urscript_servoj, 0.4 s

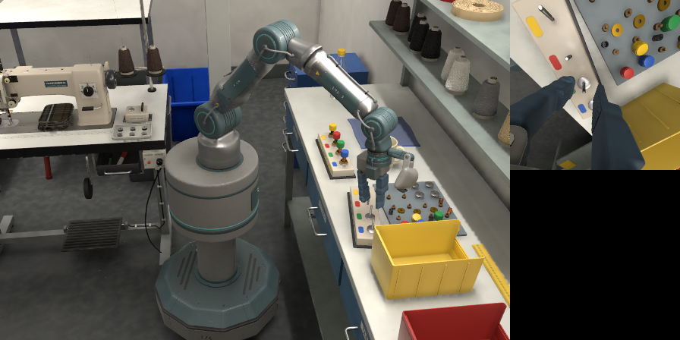R joints 32 31 87 -1 54 94, 561 -339 94, 11 -8 -99, 81 -57 14, 34. Torso joints 14. Camera 357 -1580 1025, -10 82 -56, 99 12 0
servoj([0.5630, 0.5480, 1.5206, -0.0161, 0.9342, 1.6342])
rq_move(159)
set_torso([0.014])

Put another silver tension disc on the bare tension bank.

servoj([0.4593, 0.5377, 1.5113, 0.0285, 0.9403, 1.8198])
